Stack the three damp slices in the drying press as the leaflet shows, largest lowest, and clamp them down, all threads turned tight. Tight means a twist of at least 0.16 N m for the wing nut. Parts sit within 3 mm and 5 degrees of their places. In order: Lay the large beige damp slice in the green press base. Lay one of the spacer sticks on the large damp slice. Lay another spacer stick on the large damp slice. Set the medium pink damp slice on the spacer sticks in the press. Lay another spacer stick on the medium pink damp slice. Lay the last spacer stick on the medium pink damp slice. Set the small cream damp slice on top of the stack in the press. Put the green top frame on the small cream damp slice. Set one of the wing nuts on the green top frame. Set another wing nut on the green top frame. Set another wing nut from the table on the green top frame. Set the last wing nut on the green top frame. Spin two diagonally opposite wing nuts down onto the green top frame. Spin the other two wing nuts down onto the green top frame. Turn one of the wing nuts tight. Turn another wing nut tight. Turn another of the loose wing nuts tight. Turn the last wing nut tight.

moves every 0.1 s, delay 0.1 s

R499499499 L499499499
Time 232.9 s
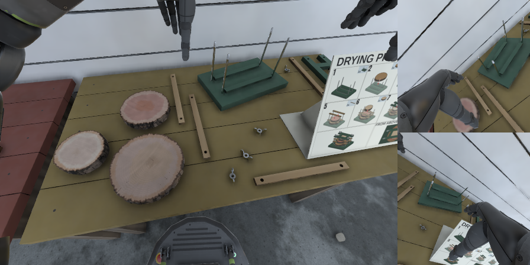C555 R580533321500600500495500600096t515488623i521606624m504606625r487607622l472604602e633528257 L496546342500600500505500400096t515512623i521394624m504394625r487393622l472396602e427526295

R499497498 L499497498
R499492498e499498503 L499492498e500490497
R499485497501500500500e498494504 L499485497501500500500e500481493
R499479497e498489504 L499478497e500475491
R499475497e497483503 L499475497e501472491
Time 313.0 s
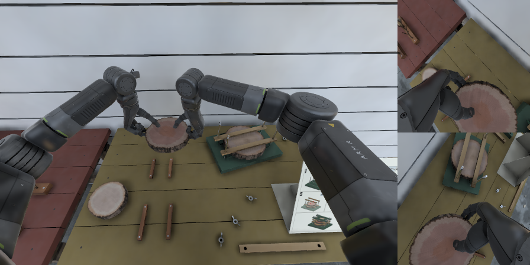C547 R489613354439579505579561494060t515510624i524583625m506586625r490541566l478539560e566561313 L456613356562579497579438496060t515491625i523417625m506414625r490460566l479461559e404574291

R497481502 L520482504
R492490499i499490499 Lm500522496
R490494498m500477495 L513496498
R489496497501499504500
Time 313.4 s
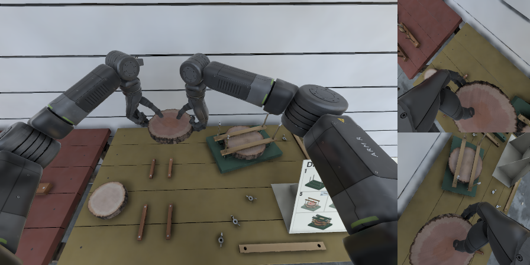C547 R493605356439579506578561491060t515510624i523584626m506586625r490541566l478539560e567557314 L459605359562579495578438494061t515491625i523416625m506414625r490460566l479461559e408570295

R490496497m500476495
Lm500523495
Ri499491499 Li500509500
Lm500524495 B500500499
Rm500476495 B501499496
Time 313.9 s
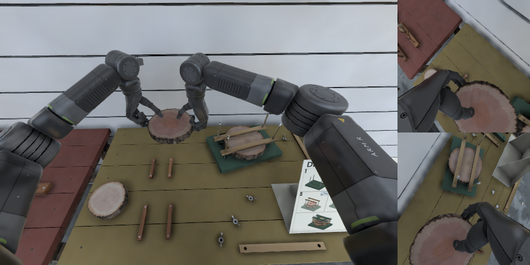C547 R493605356439579506578561491060t515510624i524583625m506586625r490541566l478539560e568557314 L459605359562579495578438494061t515491625i524416625m507414625r490460566l479461559e408570295

Ri498492500 B502499493
Rm500475495 Li498509499 B503498490
Lm499525494 B503497488
Li498508499 B503497487
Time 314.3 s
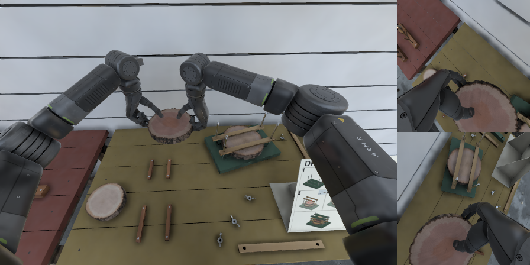C547 R493605356439579506578561491060t515510624i524584625m507586625r490541566l478539560e568557314 L459605359562578495578438494060t515491625i524416625m507414625r490460566l479461559e408570295

Ri499492500m499474494 L514497497 B503497485
Li499507500 B504497484
Lm499525494 B504496483
B504496483
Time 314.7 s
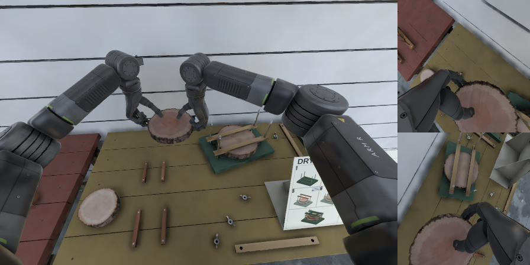C547 R493605356439579506578561491060t515510624i523584625m506586625r490541566l478539560e568557314 L459605359562579495578438494060t515491625i524417625m507415625r490460566l479461559e408570295

Li499507500 B504497483
Rm499473493 B504497484
Ri499493500 B504497486
B503497488
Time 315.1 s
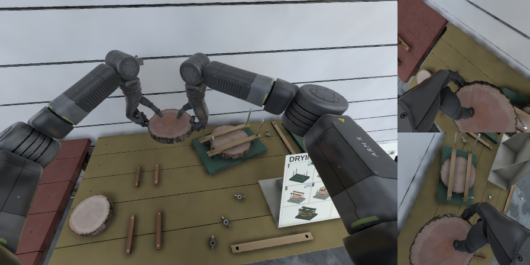C547 R493605356439579506578561491060t515510624i523584625m506586625r490541566l478539560e567557314 L459605359562579495578438494060t515491625i523416625m506415625r490460566l479461559e408570295

Rm500473493 Li499507500m500526494 B503498490
B502498492
Ri500493500 Li500506500 B501499494
hold
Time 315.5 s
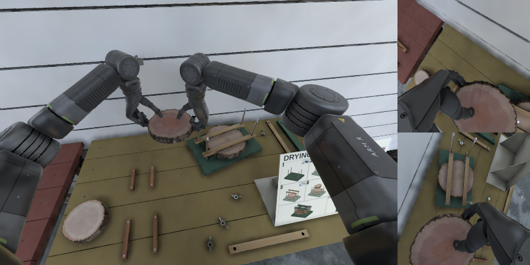C547 R493605356439579506579561491060t515510624i523584626m506585625r490541566l478539560e567557314 L459605359562579495578438494060t515491625i523416625m506415625r490460566l479461559e408570295

B502499493
Rm500472493 B506495479
B510491461
Ri499494500 L517499500500502497500m500527493 B513488446
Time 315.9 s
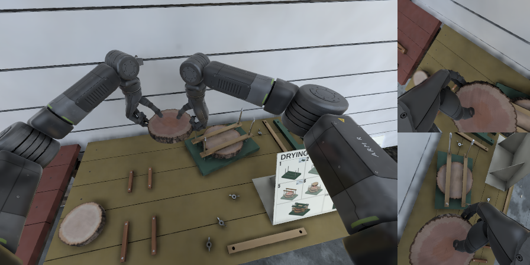C547 R493605357439579507579561492060t515510624i524583626m506585625r490541566l478539560e569557315 L459605359562578495578438494060t515491625i524416625m506415625r490460566l479461559e409570296

B514487439
Li499505500 B515486439
Ri499495499 B513488446
B510491459
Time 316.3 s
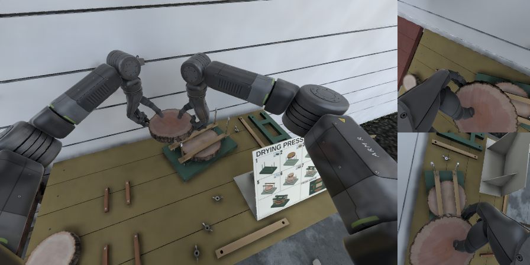C547 R493606357439579506578561491060t515510624i524583626m507585625r490541566l478539560e571557313 L459605359561579494579439494060t515491625i524416625m507415625r490460566l479461559e411570298

B505495477
Rm499472492 Lm499528493
Ri499496500
Rm498471492
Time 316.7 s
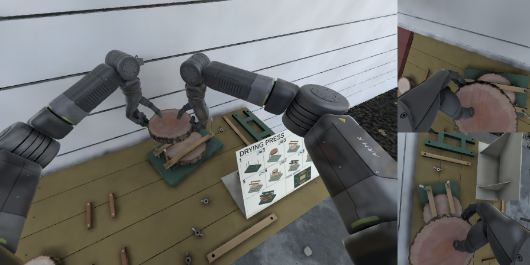C547 R492605356439579506578561491060t515510624i524583625m507585625r490541566l478539560e567557313 L459605358561579495579439494060t515491625i524416625m507415625r490460566l479461559e407570294

Lm499528493
Li498504500
Ri499496501
Ri500497501
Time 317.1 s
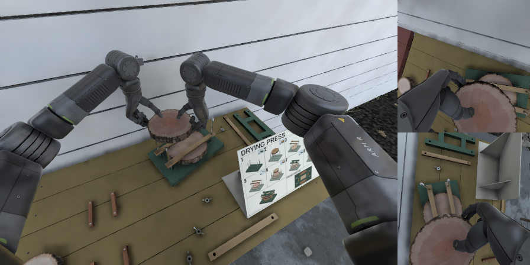C547 R493605356439579506579561491060t515510624i523583625m505585625r490541566l478539560e568557314 L459605359561579495579438494060t515491625i524416625m506415625r490460566l479461559e409570295

hold
Li500504500
Rm501472493 L513497497
Li500505500
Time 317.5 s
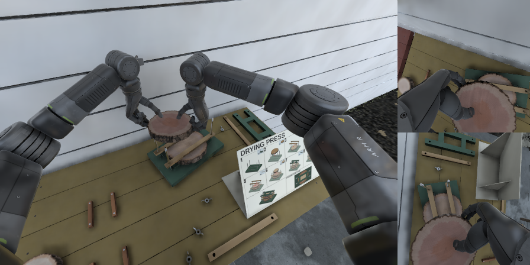C547 R493605356439579506579561492060t515510624i523584626m505585625r490541566l478539560e568557314 L459605359561579495579439494060t515491625i523416625m506415625r490460566l479461559e408570295

hold
hold
Ri500496499 Li500505500
R492497499501500504500 L516498500500502496500
